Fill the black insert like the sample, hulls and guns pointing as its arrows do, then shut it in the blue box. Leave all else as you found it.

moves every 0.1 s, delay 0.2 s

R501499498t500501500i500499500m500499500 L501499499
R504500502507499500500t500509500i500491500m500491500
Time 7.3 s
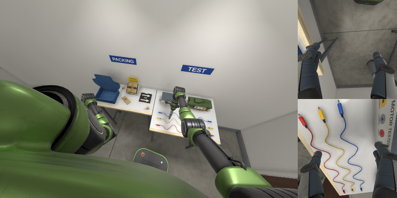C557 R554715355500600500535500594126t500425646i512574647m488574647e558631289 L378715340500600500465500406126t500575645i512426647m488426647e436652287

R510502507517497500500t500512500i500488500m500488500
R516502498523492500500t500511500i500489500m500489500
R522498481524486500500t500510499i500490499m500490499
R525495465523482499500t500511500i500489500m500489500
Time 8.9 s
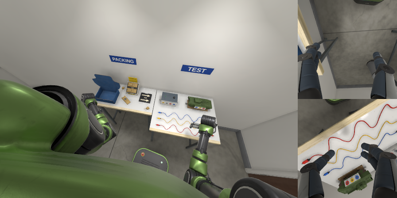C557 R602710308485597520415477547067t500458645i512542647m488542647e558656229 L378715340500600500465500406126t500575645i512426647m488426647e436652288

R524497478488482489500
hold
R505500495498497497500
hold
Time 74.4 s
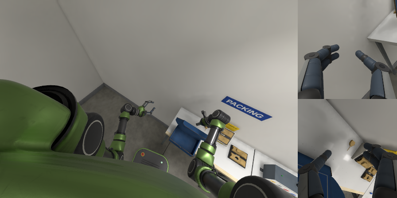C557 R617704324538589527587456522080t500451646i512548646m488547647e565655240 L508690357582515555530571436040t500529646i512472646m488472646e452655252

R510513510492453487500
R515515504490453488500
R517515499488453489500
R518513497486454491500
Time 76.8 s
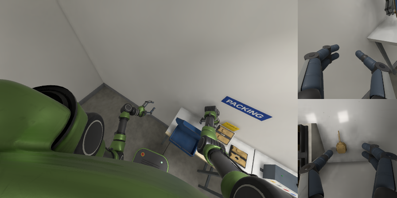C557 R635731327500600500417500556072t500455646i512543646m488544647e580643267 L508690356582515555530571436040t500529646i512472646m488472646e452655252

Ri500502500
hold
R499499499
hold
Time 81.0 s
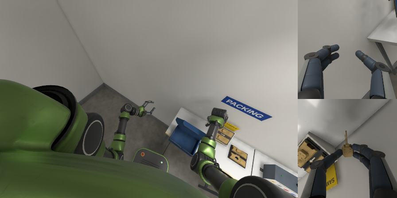C557 R636706326525588541470467589022t500481646i512519647m488520647e569653247 L508690356582515555530571436040t500529646i512472646m488472646e452655252

R519478469524542497500
R522487466524543498500
R524494465523543499500
R524499464523544499500
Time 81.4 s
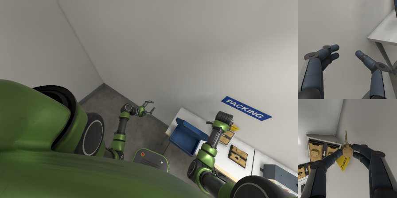C557 R641694319551573546513441580022t500481646i512519647m488520647e564655238 L508690356582515555530571436040t500529646i512472646m488472646e452655252

R525503464523544500500
R525504464523544501500
R524504464522544501500
R523505463522544502500
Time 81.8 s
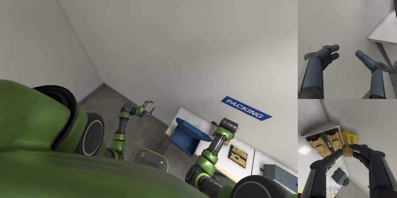C557 R650693306573561531546423544022t500481646i512519647m488520647e561656232 L508690357582515555530571436040t500529646i512472646m488472646e452655252

R522506463522544503500
R522506463522544504500
R522506463522543504500
R522505462522543505500
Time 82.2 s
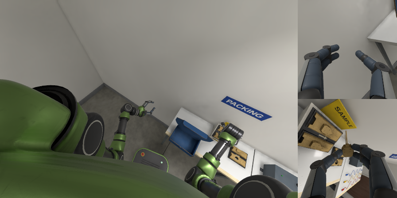C557 R659695293582558505558419493022t500481646i512519647m488520647e561656231 L508690357582515555530571436040t500529646i512472646m488472646e452655252

R521506461523543506500
R520506461523543507500
R519509461523543507500
R518513462523542508500
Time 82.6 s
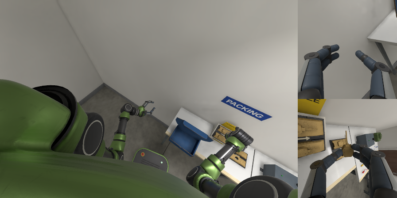C557 R667697280574565480546431444022t500481646i512519647m488520647e563656232 L508690357582515555530571436040t500529646i512472646m488472646e452655252

R516521467523542509500
R514528472524541509500
R510535481525541510500
R506539488525541510500
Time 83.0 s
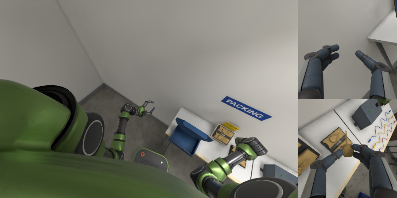C557 R673702267552579467513455412022t500481646i512519647m488520647e568655232 L508690357582515555530571436040t500529646i512472646m488472646e452655252

R503541493526540510500
R501541496525538510500
R500535497522532509500
R500527499518524507500
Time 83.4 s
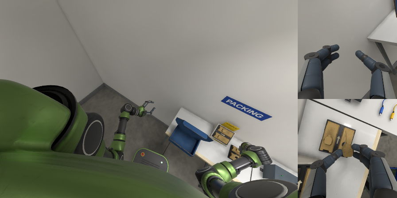C557 R675716262526593474470482406022t500481646i512519647m488520647e574654233 L508690357582515555530571436040t500529646i512472646m488472646e452655252

R500516499511514504500
hold
R499501499501502500500
hold
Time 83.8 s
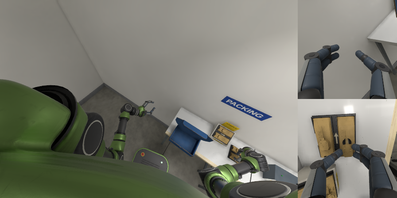C557 R675727262510599490442498418022t500481646i512519647m488520647e577653232 L508690357582515555530571436040t500529646i512472646m488472646e452655252

hold
R503499497498499497500
R507500494497499495500
R508503494497499495500
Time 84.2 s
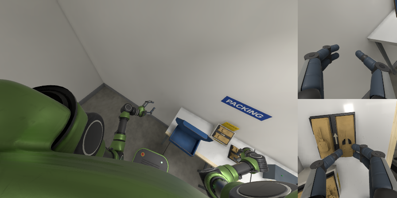C557 R676728261510599491441499419022t500481646i512519647m488520647e578653232 L508690357582515555530571436040t500529646i512472646m488472646e452655252

R507505494497500496500i500495498
R504506496
R501506498
R499504500
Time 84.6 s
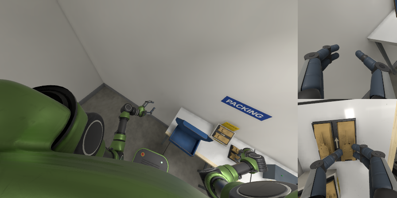C557 R678729260515598488442499419022t500481646i512519646m488520647e578653232 L508690357582515555530571436040t500529646i512472646m488472646e452655252

R497502501
hold
R496500501
R497499501501500501500
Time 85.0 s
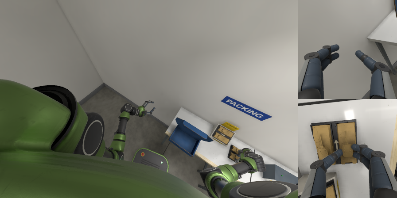C557 R679731259516598487441499419022t500480646i512518646m488520647e578653232 L508690357582515555530571436040t500529646i512472646m488472646e452655252

R498500501502500502500
R499500499504500505500
R501500498506500507500
R501500498507500509500
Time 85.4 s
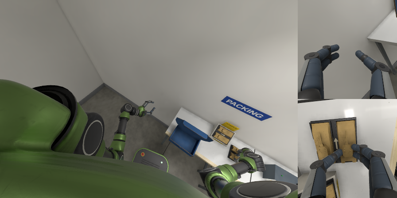C557 R678731260515598488441499419022t500480646i512518646m488520647e578653232 L508690357582515555530571436040t500529646i512472646m488472646e452655252

R501501498507500509500
R501500498505500508500
R500500498504500505500
hold
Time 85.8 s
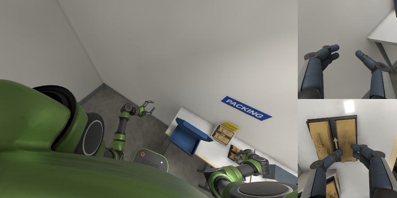C557 R678731260505600495441499419022t500480646i512518646m488520647e583652232 L508690357582515555530571436040t500529646i512472646m488472646e452655252

R499500499501500501500
hold
hold
hold
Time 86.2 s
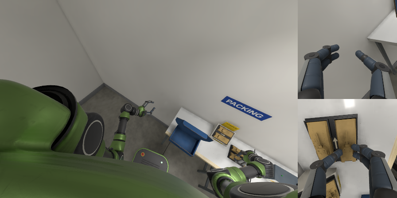C557 R678731260501600499442499419022t500480646i512518646m488520647e586651232 L508690357582515555530571436040t500529646i512472646m488472646e452655252

Rt500503499i500498499m500497499
R499498500t500501500i500500501m500500501
Rt500499500i500502500m500502500
R499496499t500497500i500503500m500503500
R499490499t500496500i500504500m500504500
R499483499500498500500t500492500i500508500m500507500
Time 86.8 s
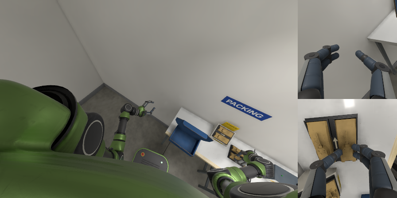C557 R678731260500600498442499419024t500479646i512519647m488521648e586651232 L508690357582515555530571436040t500529646i512472646m488472646e452655252

R500478500499489500500t500485499i500516500m500514499
R500476500498477500500t500478499i500523500m500521499
R502478500497466499500t500474499i500527500m500526499
R504483501497458499500t500473500i500528500m500528500
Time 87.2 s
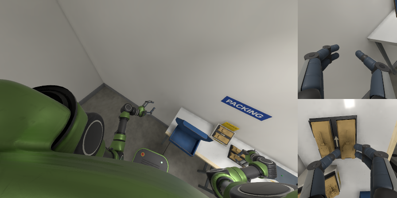C557 R678727260501600498445499417039t500471646i512527646m488528647e585651232 L508690357582515555530571436040t500529646i512472646m488472646e452655252

R506487501496454500500t500474500i500524500m500526500
R507490502496452500500t500479501i500519501m500523500
R508490502496451500500i500511500
R508490502496451500500t500492499i500509499
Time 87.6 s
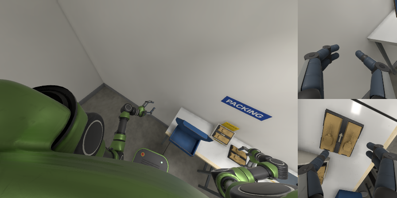C557 R680721260503600495488495401102t500440646i512559647m488559647e592649232 L508690357582515555530571436040t500529646i512472646m488472646e452655252

R508490502496452500500i500505499
R508490502496452500500t500498499
R508490502496452500500
R508490502496452499500
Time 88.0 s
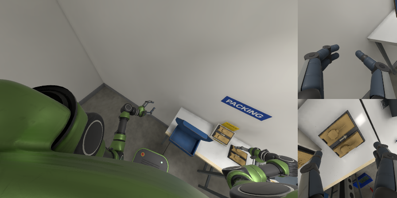C557 R683718261508599492545490411126t500426646i512572647m488574647e603643235 L508690357582515555530571436040t500529646i512472646m488472646e451655252

R508490502496452499500
R508490502496452499500
R507490502496452500500
R507491502496452500500
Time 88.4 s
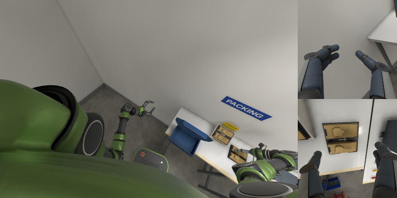C557 R686715261513599494586485451126t500425645i512574646m488574647e612636239 L508690357582515555530571436040t500529646i512472646m488472646e451655252

R507491502495452500500
R508491502495452499500
R506491503495452499500
R504493504496453499500
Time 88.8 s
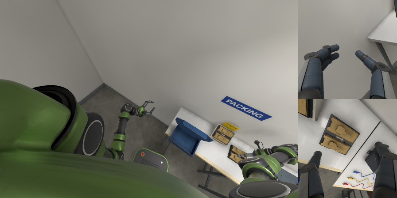C557 R690712262516599497598484508126t500425645i512574646m488574647e617631243 L508690357582515555530571436040t500529646i512472646m488472646e451655252

R498498503496453500500
R494503502496453499500
R490506501495452499500
R489507500495452499500
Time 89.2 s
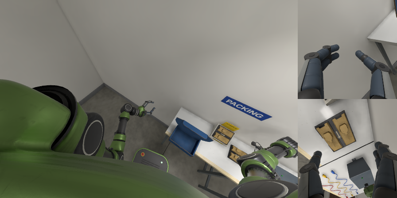C557 R692710263518598502578485561126t500425645i512574646m488574647e616632246 L508690357582515555530571436040t500529646i512472646m488472646e451655252

R490508500495452499500
R491509500496452499500
R492510500496452499500
R494510499496452499500
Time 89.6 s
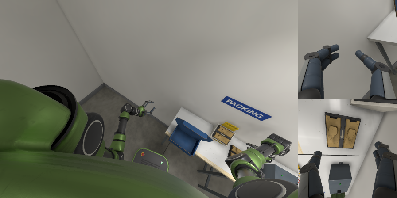C557 R689713264516599507531489594126t500425645i512574646m488574647e606639246 L508690356582515555530571436040t500529646i512472646m488472646e451655252

R496511499495452499500
R497511499495452499500
R498512499496452499500
R498511499496453499500
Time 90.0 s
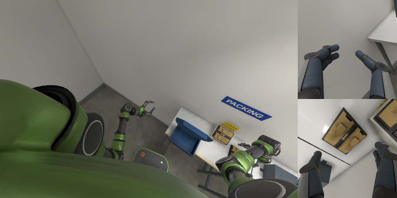C557 R687717264511599510473493596126t500425645i512574646m488574647e597645243 L508690357582515555530571436040t500529646i512472646m488472646e452655252

R499510499497458498500
R499508499497466498500
R499505499498479499500
R499501500499490499500
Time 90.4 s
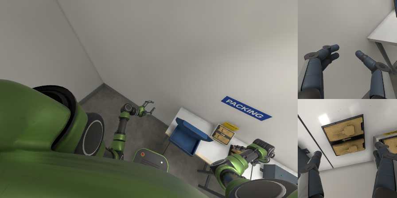C557 R687721264506599510426498567126t500425645i512574646m488574647e591648240 L508690357582515555530571436040t500529646i512472646m488472646e452655252

hold
hold
hold
R499511499
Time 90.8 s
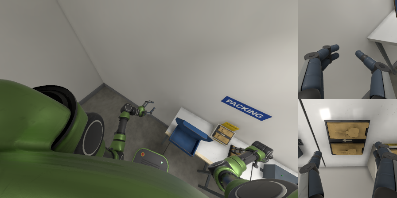C557 R687722264505599509414500552126t500425645i512574646m488574647e589649239 L508690357582515555530571436040t500529646i512472646m488472646e452655252

R499522499501500501500
R499527499
R499525500
R499522500
